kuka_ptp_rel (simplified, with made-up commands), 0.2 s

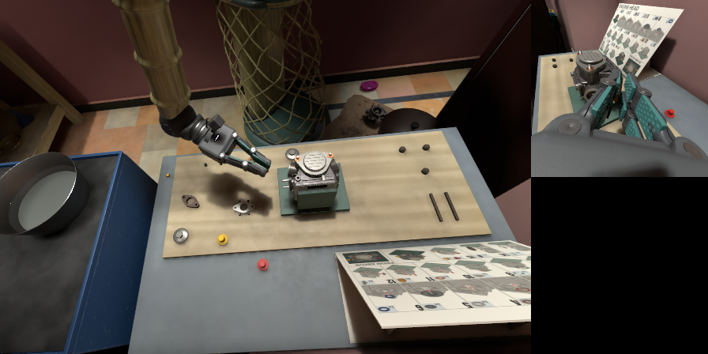R joints 134 44 -45 115 107 -82 20, 536 -661 168, 94 22 -27, 18 -97 -19, 10. Torso joints 743. Camera 785 -843 670, -39 29 -87, 74 67 -10

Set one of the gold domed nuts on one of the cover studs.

PTP_REL {A1 0.29, A2 4.60, A3 4.52, A4 -0.28, A5 -2.42, A6 -7.08, A7 -8.71}
GRIP(6.8)
SET_torso({t1 -1.7})
